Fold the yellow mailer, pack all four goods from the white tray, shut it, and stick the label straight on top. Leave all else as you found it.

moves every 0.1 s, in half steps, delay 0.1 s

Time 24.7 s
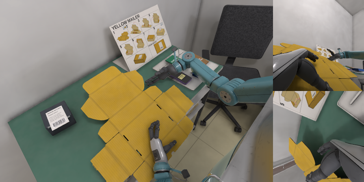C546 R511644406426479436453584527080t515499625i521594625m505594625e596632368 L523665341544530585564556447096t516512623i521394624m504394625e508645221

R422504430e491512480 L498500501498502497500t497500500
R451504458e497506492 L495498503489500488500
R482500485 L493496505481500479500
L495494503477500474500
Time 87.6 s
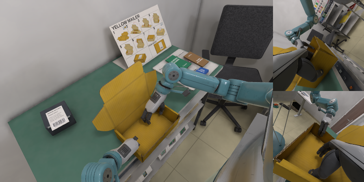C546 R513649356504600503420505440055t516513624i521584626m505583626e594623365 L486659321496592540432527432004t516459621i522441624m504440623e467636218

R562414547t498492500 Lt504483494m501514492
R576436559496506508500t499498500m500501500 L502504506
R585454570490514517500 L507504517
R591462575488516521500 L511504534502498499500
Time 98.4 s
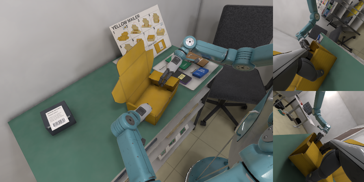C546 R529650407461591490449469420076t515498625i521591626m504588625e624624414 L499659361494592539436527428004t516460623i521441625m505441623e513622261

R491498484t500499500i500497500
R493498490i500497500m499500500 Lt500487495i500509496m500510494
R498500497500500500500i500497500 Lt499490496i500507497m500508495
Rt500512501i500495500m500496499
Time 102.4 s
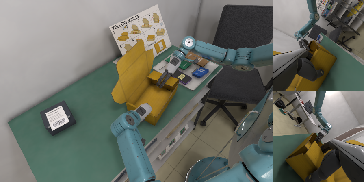C546 R528648406457589483450461422087t514494624i521596625m504595625e624626413 L499659361494592539436527428004t516461623i520442625m504443622e512622261

R500492500480500514500t501501500
R497496495484500509500m500499500
R494496492487500506500t500503501
R493500490492500506500 Lt500480491m501514491
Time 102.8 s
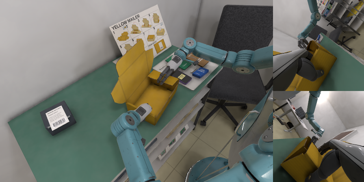C546 R528646405449581471455446429086t515493624i521594625m504594625e625628411 L499659361494592539436527428004t516461623i520442625m504443622e512622261

R494500492t501504501
R497500495t501505501
L498502501
Rt501504501
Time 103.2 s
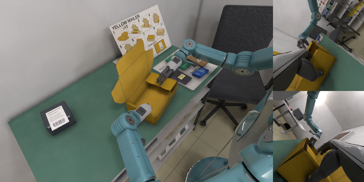C546 R527646404448580470456444430084t515494624i521594625m504594625e624628410 L500659361494592539436527428004t515461623i520442625m501443622e512622261

Rt501504501
hold
hold
Rt501504500
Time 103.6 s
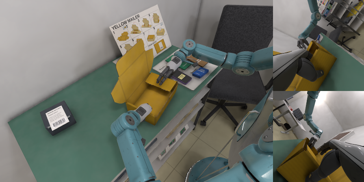C546 R527646404448580470456444430083t515496625i521594625m504594625e624628410 L500659361494592539436527428003t515461623i520442625m501443622e512622262

Rt500501500i500498500
R497502499t500506501i500494501m500497500
R496502501
R496502501502500499500t501507501i500495500m500497500
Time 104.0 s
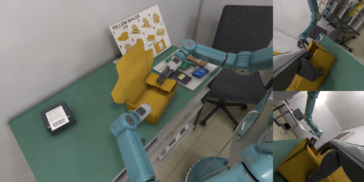C546 R527646404448580470456444430081t515496625i521591625m504593625e624628410 L500659361494592539436527428003t515461623i520442624m501443622e512622262

R497502499505498497500
R499504498507500495500i500498500m500498500
R499506498507500495500t500506500i500498500m500498500
R499506498507500495500m500498500e501494509
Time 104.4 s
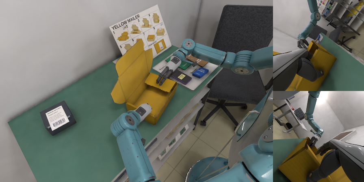C546 R527647404450582473454448428072t515500625i521586626m504590625e624627410 L499659361494592539436527428003t515461623i520442624m501443622e512622261

R499506498508500494500i500498500m500498500
R499504498511500495500t501506500i500498500m500497500
R498504497511500495500t501506500i500497500
R497504495513500491500t501506500i500497500m500497500
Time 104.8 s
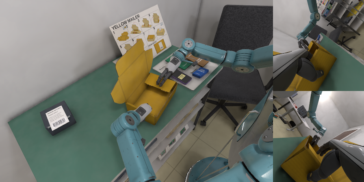C546 R527648404453586479452455424066t514503625i521583626m504587625e624626412 L499659361494592539436527428003t515461623i520442624m501443622e512622261

R497504495512500492500t501506500i500497500m500497500
R498502497507500495500t501507500i500497500m500497500
hold
hold
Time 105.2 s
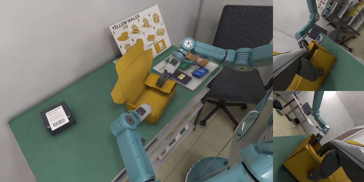C546 R527648404457589485450463422062t514505624i521580626m504583625e623625413 L499659361494592539436527428004t515461623i520442624m501443622e512622261

hold
R497508499514500493500
R494518499527498483500
R497522499527500483500t501508500i500496500m500497500 Lt500479491i500513494
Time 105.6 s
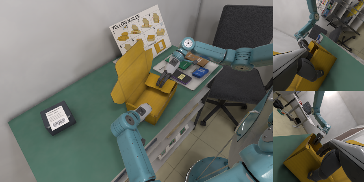C546 R526650404461592491449471419059t514507624i521579626m504583625e622623414 L499659361494592539436527428004t514461623i520442624m501443622e512622261

R500522500519500489500m500496500
R501520502514500493500t501509499i500495499m500496499
R501520504512500492500t501510499i500494499m500495499
R502518503510500493500t501511499i500494499m500495499
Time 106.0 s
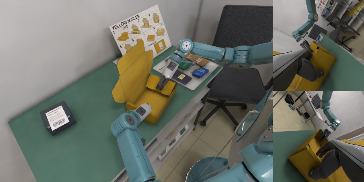C546 R527654405469595505447487416050t515511624i521575625m504579625e620622414 L499659361494592539436527428004t514461623i521442624m501443622e512622262

R502516503509500496500t501511499i500493499m500495499
R502514503508500497500t501512499i500493499m500495500 Lt500482493i499511496m504512493
R502514503505500497500t501512499i500493499m500495500 Lt501479491i499513495m504514492
R502512503505500497500t501512499i500493499m500495500
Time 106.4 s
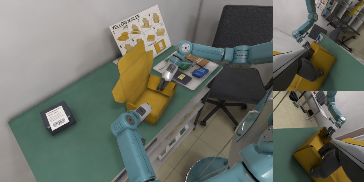C546 R527657406472595511447494415038t515518624i521569624m504573624e620621414 L499659361494592539436527428004t514461623i520442624m502443622e512622262

R502510503508500497500t501513498i500493499m500495500
R503508501508500497500t501514498i500492499m500495500
R503508501506500498500t502514497i500492498m500495499
R501506502505498497500t502515497i500492498m500495499
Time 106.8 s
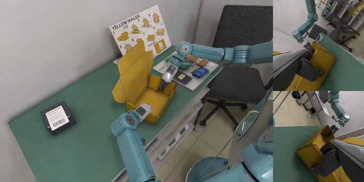C546 R528659407474595516447500415025t514524623i521563624m504566624e620621415 L499659361494592539436527428004t514461623i520442624m502443622e512622262

R501506502507498495500t502516496i499493498m500495499
R501504502508500497500t502516496i499493498
R503502501506500498500t502516496i500494499m500496500
R501504502t503516496i500492498m500496500
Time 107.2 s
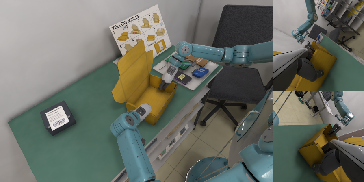C546 R529660409477595521447506415013t514531622i520557623m504560623e620621415 L499659360494592539436527428004t514461623i520442624m502443622e512622261

R498506504t503517495i500489497m500496499
R498508504t503519494i499487496m500495499
R498510504t503520494i499487496m500495499
R499508506489500505500t503520493i499488496m500496499
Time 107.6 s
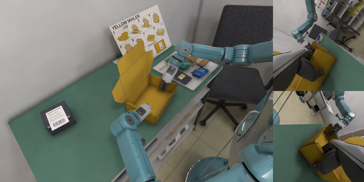C546 R529660409477595522447507415006t515534622i521554623m504556623e620620415 L499659360494592539436527428004t514461623i520442624m502443622e512622261

R499508506481500511500t503521492i499487495m500495499
R502508506476500514500t503523491i499485494m501494498
R502508506476500514500t503523491i499484493m501493497
R501508504479500512500t504524490
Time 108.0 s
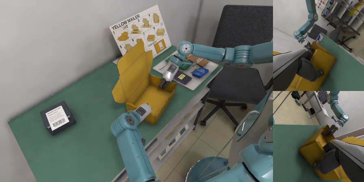C546 R529660410469595509447491415004t514536622i520554624m504555624e623623415 L499659360494592539436527428004t514461623i520442624m502443622e512622261

R501506504482500510500t504524490i500483492m500491496
R499506503482500510500t505525489i502482491m500491495
R499504503484500511500
R500504500490500507500m500489494
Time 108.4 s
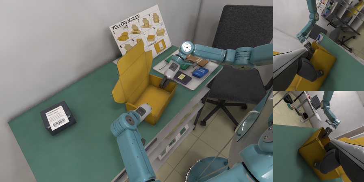C546 R529659410463593498448478417003t514536622i521554624m504556624e624624414 L499659360494592539436527428004t514461623i520442624m502443622e512622261

hold
hold
R503504498498502501500
R508504494498506501500 L501502502502502499500
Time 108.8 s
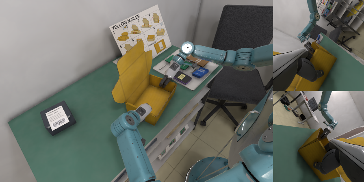C546 R529660410460592495449473418003t513537622i519554624m503556624e625625414 L499659360494592539436527428004t514461623i520442624m502443622e512622261

R518504487498510501500 L504502502502504499500
R526504482498514501500t507524490i501481491m502488493 L506502501502504499500
R531504478499516498500 L506502501502504499500
R535504476499518498500 L507502503502506499500
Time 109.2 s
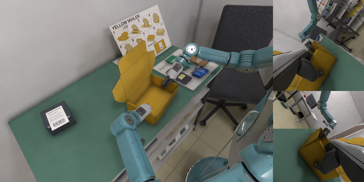C546 R533660408459591498444473422003t512537622i519554624m504556624e631628413 L500659360495592540435527429004t514461623i520443624m502443622e512622262

R533504477498518501500 L505502504
R530504479498514501500m500487492 L505502504502504499500
R522504482498510501500 L505502504
R514504488497508499500 L504502502500502500500
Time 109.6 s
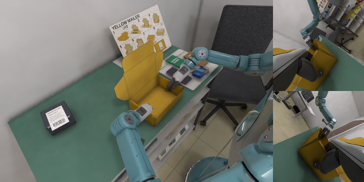C546 R540659403459591503434473430003t513537622i519554624m506556624e643633411 L501659361496592540432527432004t513462623i520444624m502442622e512622263

R508504494
R503504498i500482491m498486491
hold
hold
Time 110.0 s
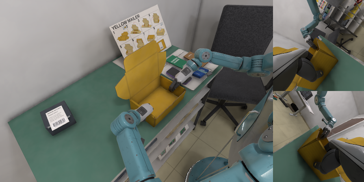C546 R541659403460591504432473432003t514536622i521554625m507556624e644634410 L501659361496592540432527432004t513462623i520444624m502442622e512622263

R502502499t503513496i497491496m499493496
R502498499t499500500i497500500m501500500
R500494500t500499500i497501500m501501500
R497484502501500497500t500499500i499502500m501501500 Lt504478491i500510496
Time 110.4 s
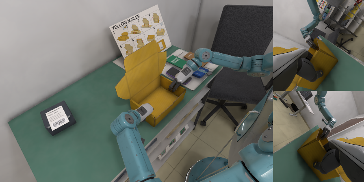C546 R541659402460592503432473432006t514535623i522555625m507557624e644634411 L501659361496592540432527432004t512462623i520444624m502442622e512622263

R492458503501498480500t500499500i499502500m500502500
R491434504503494462500t500498500i500502500m500502500
R496428512504494453500t501492500i500510500m500509500 L498502501
R503438522502496454500t501492501i500511500m499509500
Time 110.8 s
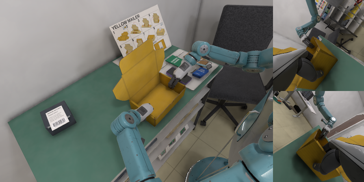C546 R541651403473596504430483430010t513533623i521558625m507559625e636628415 L501659361497592540432527432004t513462623i520444624m502443622e512622263

R510464522501498470500t501495501i499509499m498507500
R511490516i499503499 Lt502483494i500509497m502511494
R510510510m498497499 L496498498t500495498i500503499m501504498
R506522508i500495499m498494498 L496496498t500501500i500500499m500499500
